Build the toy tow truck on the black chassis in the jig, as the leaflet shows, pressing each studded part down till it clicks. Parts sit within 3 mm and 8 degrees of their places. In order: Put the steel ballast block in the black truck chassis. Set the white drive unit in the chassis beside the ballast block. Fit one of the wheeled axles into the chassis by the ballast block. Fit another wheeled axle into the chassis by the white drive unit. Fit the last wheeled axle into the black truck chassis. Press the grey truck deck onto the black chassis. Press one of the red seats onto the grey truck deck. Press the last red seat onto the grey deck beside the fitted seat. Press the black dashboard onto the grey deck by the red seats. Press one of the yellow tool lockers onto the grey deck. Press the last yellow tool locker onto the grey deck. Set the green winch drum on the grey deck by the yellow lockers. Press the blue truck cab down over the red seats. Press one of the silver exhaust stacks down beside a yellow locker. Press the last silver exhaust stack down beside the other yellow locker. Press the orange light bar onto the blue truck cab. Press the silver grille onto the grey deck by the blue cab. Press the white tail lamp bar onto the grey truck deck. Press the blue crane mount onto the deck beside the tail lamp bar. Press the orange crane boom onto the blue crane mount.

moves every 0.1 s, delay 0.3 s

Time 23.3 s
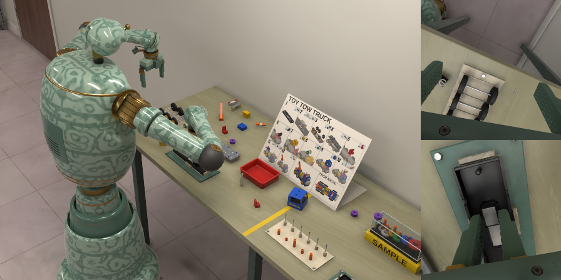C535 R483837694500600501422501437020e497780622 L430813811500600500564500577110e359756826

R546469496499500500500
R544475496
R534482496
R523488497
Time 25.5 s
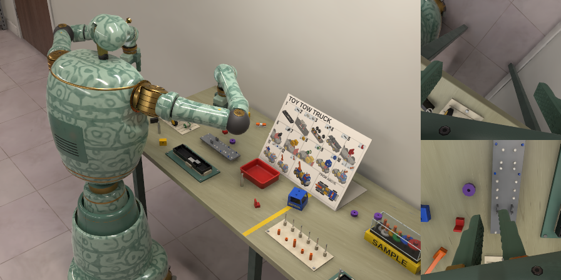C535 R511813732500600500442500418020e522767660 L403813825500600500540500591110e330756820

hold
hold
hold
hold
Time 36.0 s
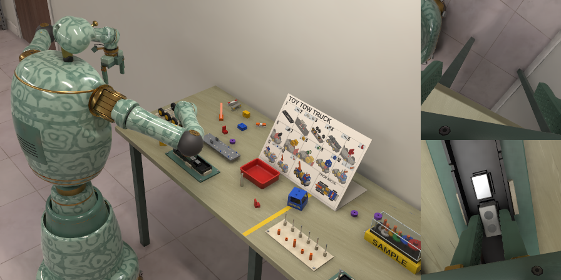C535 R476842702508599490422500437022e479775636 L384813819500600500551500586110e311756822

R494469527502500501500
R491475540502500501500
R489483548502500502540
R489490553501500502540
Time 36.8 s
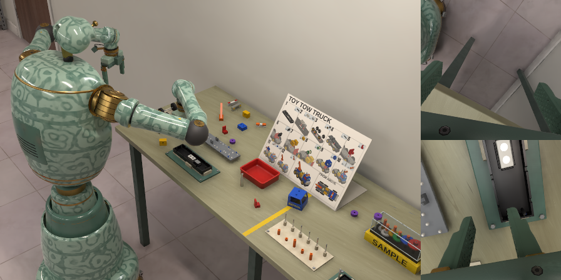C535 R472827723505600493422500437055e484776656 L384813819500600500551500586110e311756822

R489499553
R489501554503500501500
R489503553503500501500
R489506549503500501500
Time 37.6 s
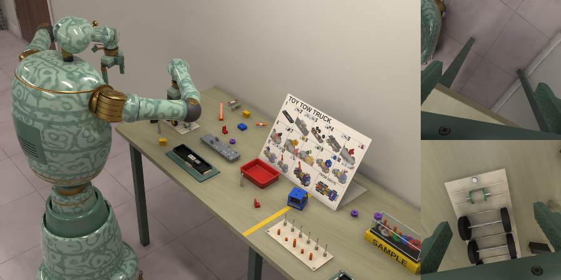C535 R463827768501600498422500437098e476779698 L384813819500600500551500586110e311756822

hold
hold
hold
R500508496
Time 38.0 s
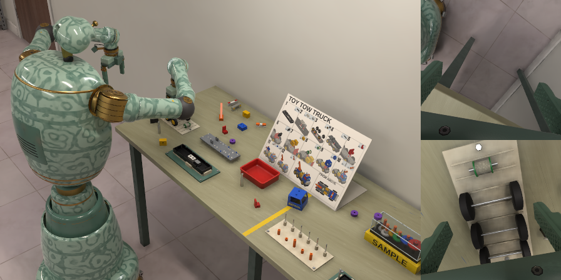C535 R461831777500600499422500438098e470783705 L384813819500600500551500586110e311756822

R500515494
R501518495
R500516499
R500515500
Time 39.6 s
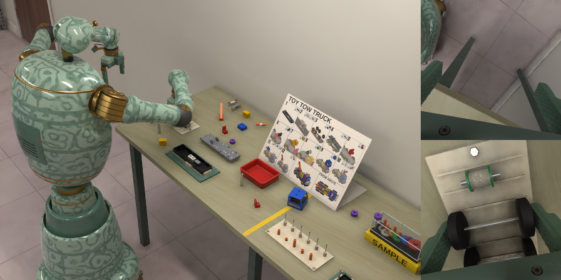C535 R461844776500600500422500437089e467790703 L384813819500600500551500586110e311756822

hold
hold
R500490499
R500479497
R503466491
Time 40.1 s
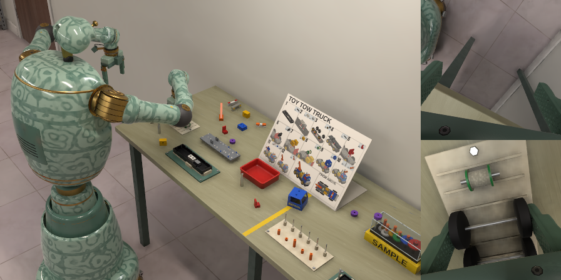C535 R461844776500600500422500437080e467790703 L384813819500600500551500586110e311756822

R505461481
R509465469
R512473459500500500500
R514482452
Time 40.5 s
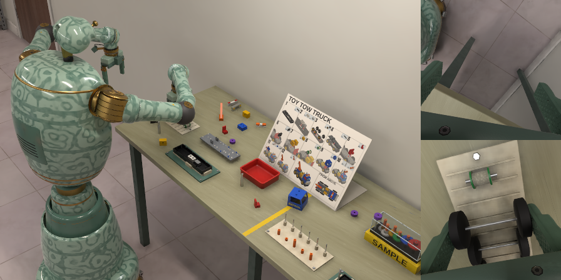C535 R462834773500600500422500437080e470786702 L384813819500600500551500586110e311756822

R514489449500500501500
R515494448e513497449
R515497448
R515499447
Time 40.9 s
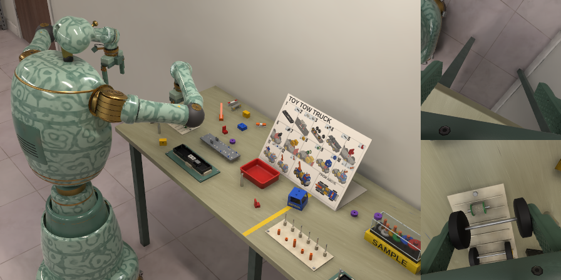C535 R467824756501600501422501437080e480780687 L384813819500600500551500586110e311756822

R515500448
R515500448
R515500448
R515501448
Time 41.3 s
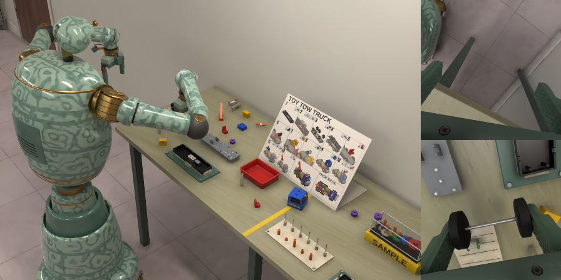C535 R473823735500600501422501437080e484778665 L384813819500600500551500586110e311756822

R515503447
R515505448
R515508450
R513515456
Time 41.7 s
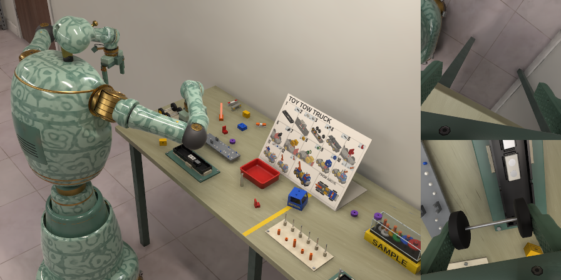C535 R479823713500600501422501437080e482772643 L384813819500600500551500586110e311756822

R511520464
R507520477500500501500
R503516489
R501509496500500500500
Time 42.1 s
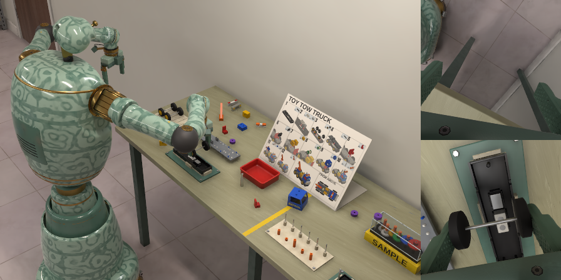C535 R485829694500600501422500437080e475761623 L384813819500600500551500586110e311756822

R500503499
R499500500
hold
hold
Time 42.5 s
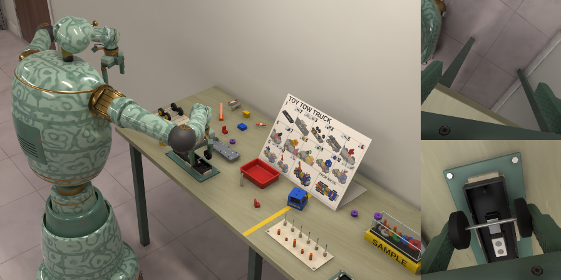C535 R486834689499600501422500437080e473759620 L384813819500600500551500586110e311756822

hold
R500501500499500501500
R500505500
R501513500
R500520499500499500500
R500517500
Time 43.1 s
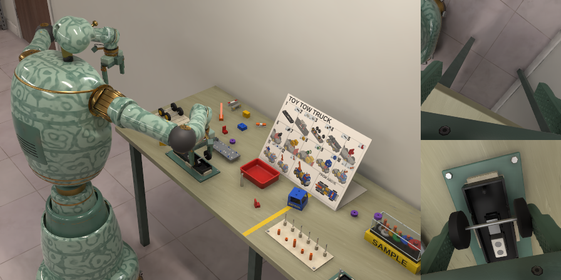C535 R486835689498600501422499437080e474759620 L384813819500600500551500586110e311756822

R500511500
R500506500
R499504499
hold
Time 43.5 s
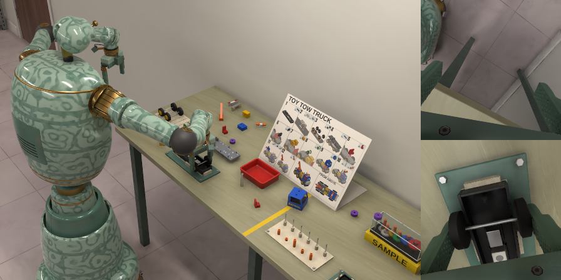C535 R487842689498600500423499437080e474762622 L384813819500600500551500586110e311756822

hold
R500500500500500500514
hold
hold
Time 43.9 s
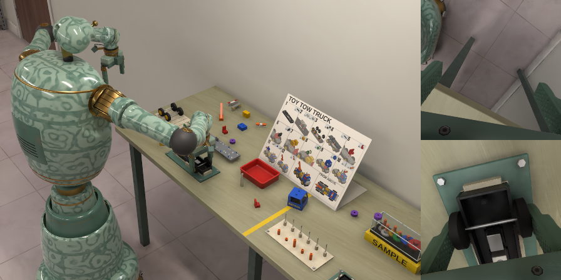C535 R486843689498600500423499437080e474763622 L384813819500600500551500586110e311756822

hold
hold
hold
hold
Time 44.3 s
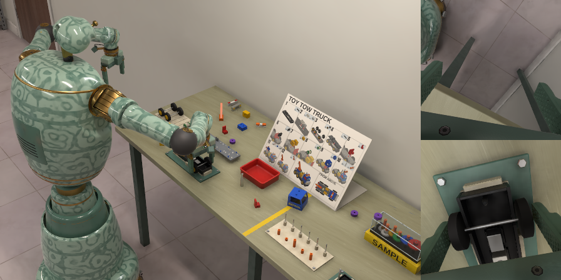C535 R487843689498600500423499437094e474763622 L384813819500600500551500586110e311756822

hold
hold
hold
hold
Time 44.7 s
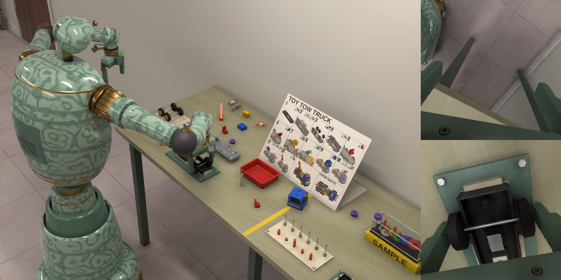C535 R487843689498600500423499437094e474763622 L384813819500600500551500586110e311756822

hold
hold
hold
hold
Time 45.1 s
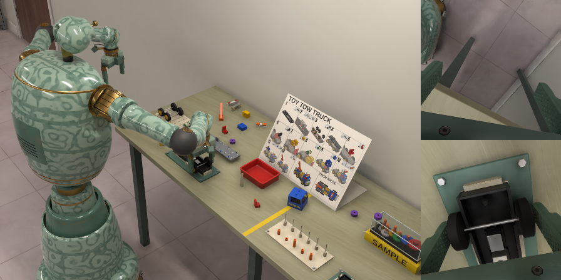C535 R487843689498600500423499437094e474763622 L384813819500600500551500586110e311756822

hold
hold
R499490500
R499478500
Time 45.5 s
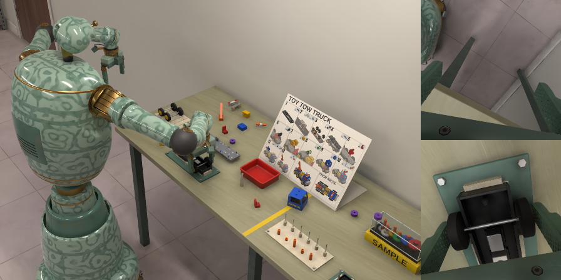C535 R487843689498600500423499437094e474763622 L384813819500600500551500586110e311756822

R499464503
R497456507
R493463517
R489476527500501500500
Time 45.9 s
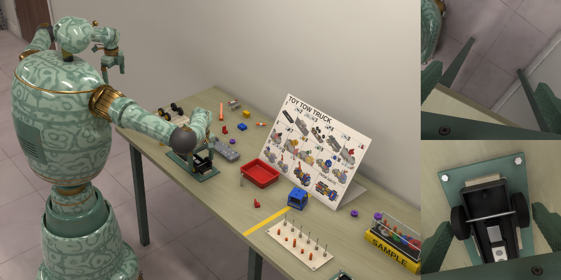C535 R486837689498600500423499437094e474761621 L384813819500600500551500586110e311756822

R485490540
R481499548500500500504
R479502552
R479502553
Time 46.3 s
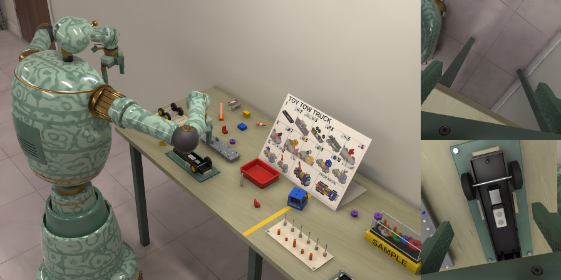C535 R483824698499600501422499437094e476762624 L384813819500600500551500586110e311756822

R480502552
R480502552500501499500
R479502552
R479501552
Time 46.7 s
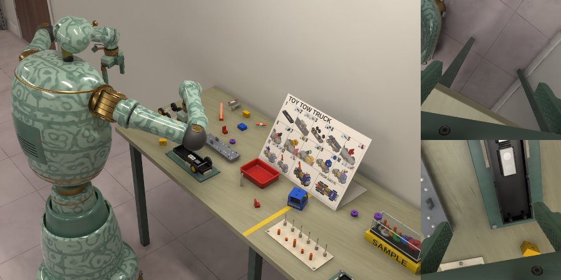C535 R475825720498600500422499437098e482775644 L384813819500600500551500586110e311756822

R480501552
R480502552
R480502552
R480502551
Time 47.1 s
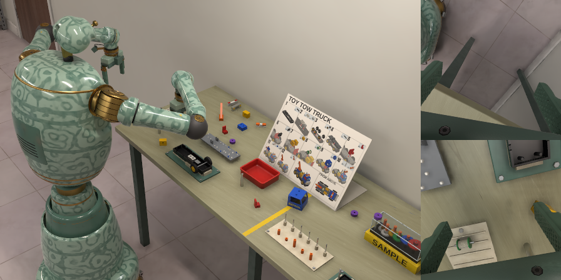C535 R467826742499600499422499438098e483780669 L384813819500600500551500586110e311756822

R480502551e477504549
R480502551501500499500e473504549
R479502552
R480502551
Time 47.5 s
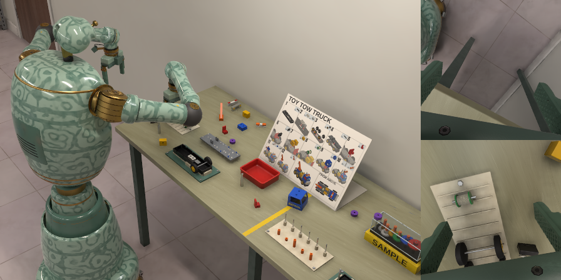C535 R458827764499600499422499438098e478781692 L384813819500600500551500586110e311756822

R481502549
R483504543
R488507531
R494510518
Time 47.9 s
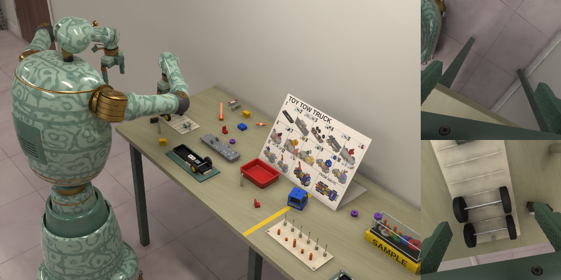C535 R450827786500600499422499438098e465781713 L384813819500600500551500586110e311756822

R499508507
hold
hold
hold
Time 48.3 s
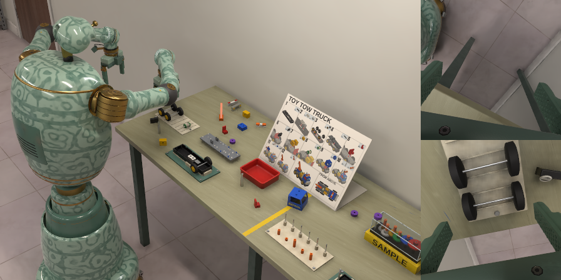C535 R445830797500600499422499438098e453779725 L384813819500600500551500586110e311756822

R499508496
R498516493
R499518494
R500516498
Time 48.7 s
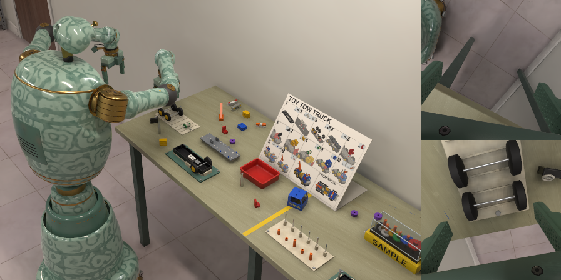C535 R445831798500600500422500438098e452779725 L384813819500600500551500586110e311756822

R500514500
R499514500500500500492
R499512499
R500510499
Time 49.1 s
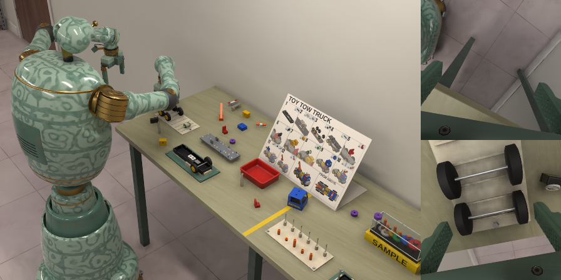C535 R445838796500600500422500438098e452783723 L384813819500600500551500586110e311756822

R500506500
R500503500
hold
hold
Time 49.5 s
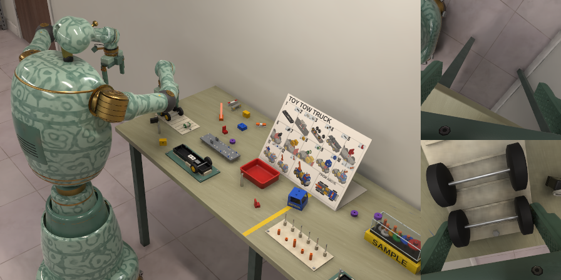C535 R445844796500600500422500438090e451786723 L384813819500600500551500586110e311756822

R500500499500500500490
hold
hold
hold
hold
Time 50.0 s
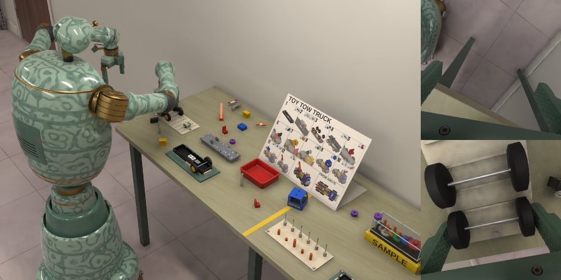C535 R445844796500600500422500438090e450786723 L384813819500600500551500586110e311756822

R500499500500500499497
hold
hold
hold
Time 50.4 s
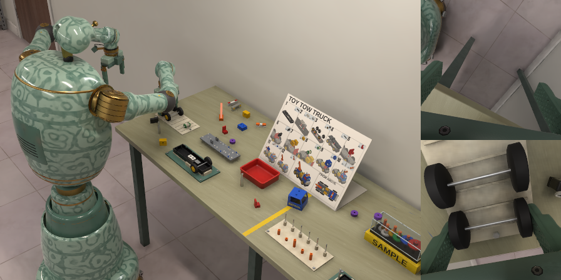C535 R445844796500600500422500438080e450786723 L384813819500600500551500586110e311756822

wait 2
R500489500
R500477499
R500461499
R500451497
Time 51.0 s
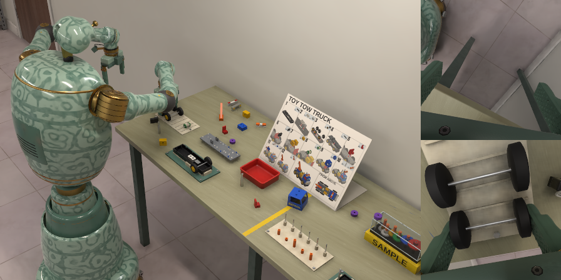C535 R445844796501600500422500438078e450786724 L384813819500600500551500586110e311756822

R503447489
R506449479
R510459466500500501500
R514471456
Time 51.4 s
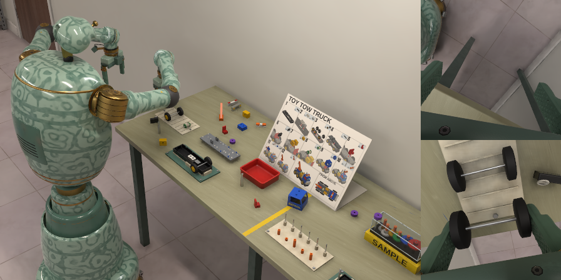C535 R445827795501600500422501438078e454780723 L384813819500600500551500586110e311756822

R516483449
R517491446
R516499444
R516503444
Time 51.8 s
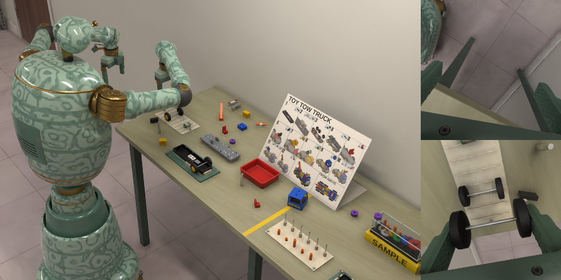C535 R450812780501600501422501438078e468773713 L384813819500600500551500586110e311756822

R517505444
R517506444e516505444
R516506444500500501500e511506443
R517506444e507504441
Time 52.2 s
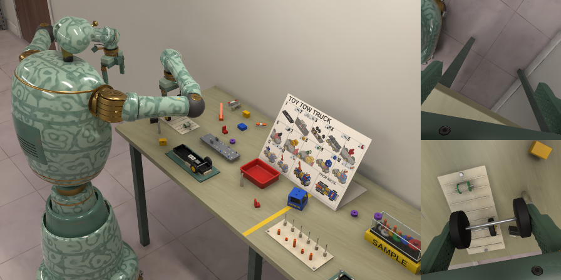C535 R457811757500600501422501438078e480772693 L384813819500600500551500586110e311756822

R517508445
R517512445
R516517446
R515523450
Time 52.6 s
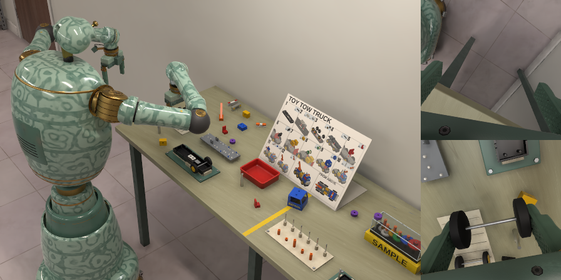C535 R464814735500600502422501438078e485774669 L384813819500600500551500586110e311756822

R512530460
R509535470
R505531482
R503522491
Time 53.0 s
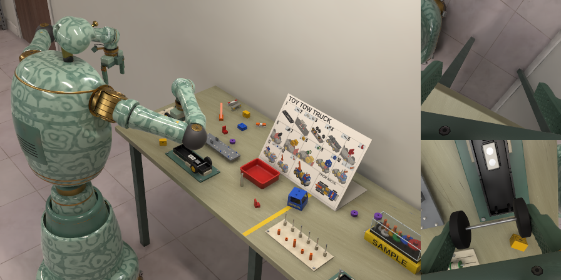C535 R471822713500600502422501438078e482773643 L384813819500600500551500586110e311756822

R501511498
hold
R500500500
hold
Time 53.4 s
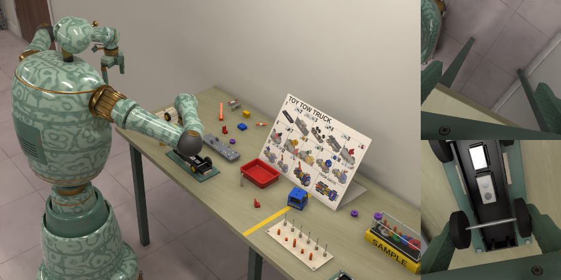C535 R472834707499600501422500438078e479773634 L384813819500600500551500586110e311756822

R499500499
R499502499499499502500
R499506498498499503500
R499514499
R499520499
R499517499
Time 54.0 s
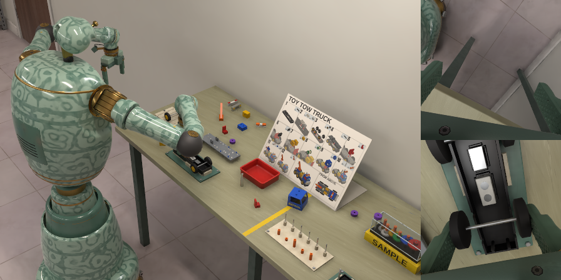C535 R472835707498600501422499437078e479774634 L384813819500600500551500586110e311756822

R500510500
R500505500
R500504500
hold
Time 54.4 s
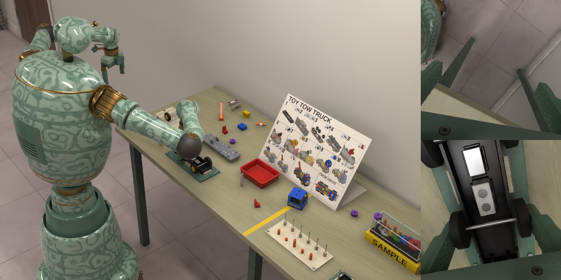C535 R472841706497600500422497437078e478777634 L384813819500600500551500586110e311756822

hold
hold
hold
R500501500500499500514
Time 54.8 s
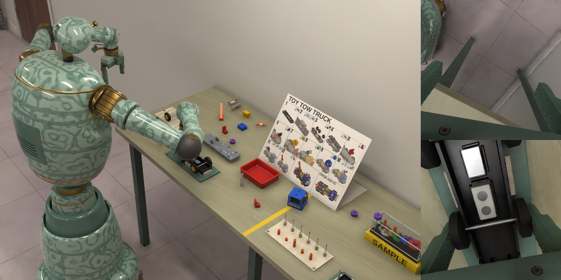C535 R472843707497600500422497437079e478778635 L384813819500600500551500586110e311756822

hold
R499500500
hold
hold
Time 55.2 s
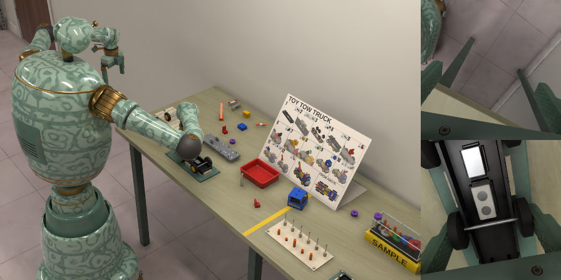C535 R472843707497600500423498437095e478778635 L384813819500600500551500586110e311756822

hold
R500489499
R500477500
R499463504500501499500
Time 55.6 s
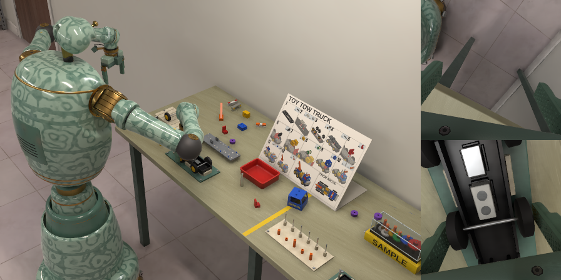C535 R472843707497600500423497436095e478778635 L384813819500600500551500586110e311756822

R497456509
R495463519
R492478531
R489492544
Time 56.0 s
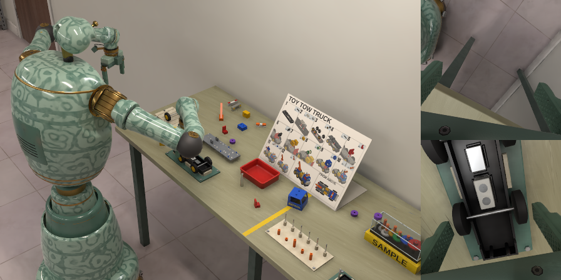C535 R472835707497600500423498437095e479775635 L384813819500600500551500586110e311756822

R487500552500500500504
R486503556
R486503556
R486502556501501499500e492511558
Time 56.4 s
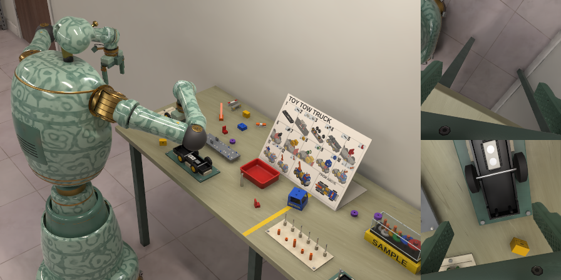C535 R469824719498600500422498437095e483776648 L384813819500600500551500586110e311756822

R487503556e488510556
R486503556501500499500e484507555
R486503555e481505553
R486503556501500499500
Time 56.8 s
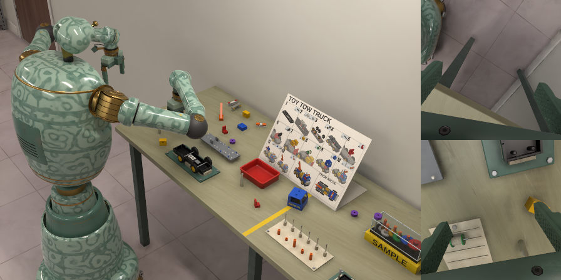C535 R464825743498600499422498437099e482781673 L384813819500600500551500586110e311756822

R486504556
R487504553
R489504547
R492508534
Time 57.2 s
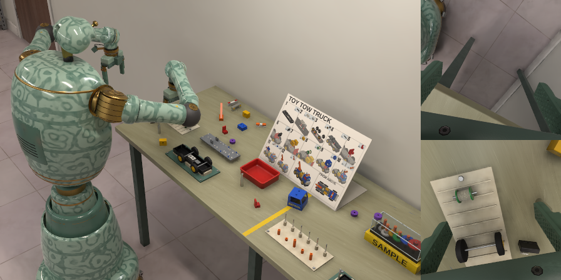C535 R458827766499600499422498437099e475783697 L384813819500600500551500586110e311756822

R495510520502501499500
R498508508
hold
hold
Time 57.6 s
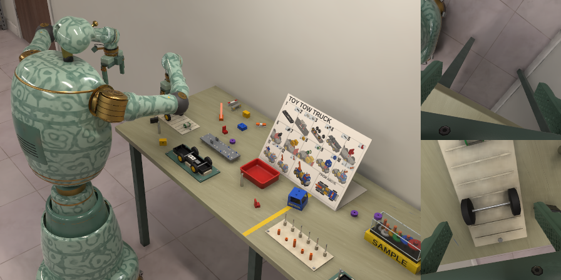C535 R454829786499600499422498437099e463782715 L384813819500600500551500586110e311756822

hold
R500508496
R499515493
R499518494
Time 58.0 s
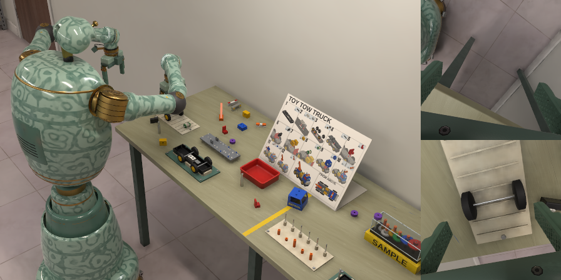C535 R453831788500600500422500438099e461783716 L384813819500600500551500586110e311756822

R500516497
R500515499
R500514499500500500492
R500512499
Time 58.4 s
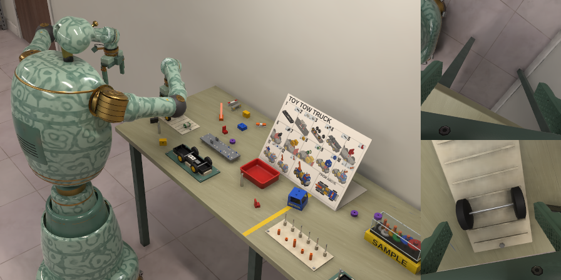C535 R453836786500600500422500438099e461786714 L384813819500600500551500586110e311756822

R500510499
R499506500
R499503500
hold
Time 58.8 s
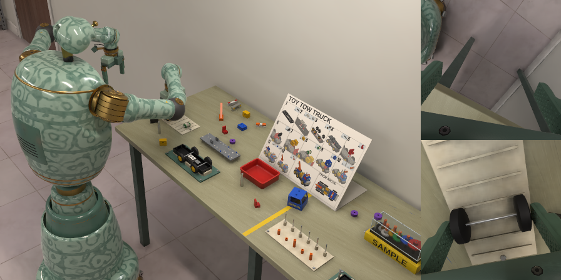C535 R453842786500600500422500438091e460789713 L384813819500600500551500586110e311756822

hold
R500499500500499500489
hold
R500499500500500500500
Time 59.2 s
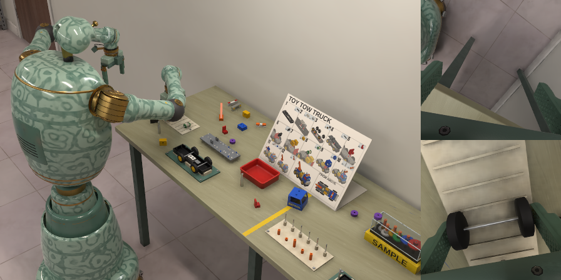C535 R453844786500600500422500438091e459790713 L384813819500600500551500586110e311756822

hold
hold
hold
R500490499
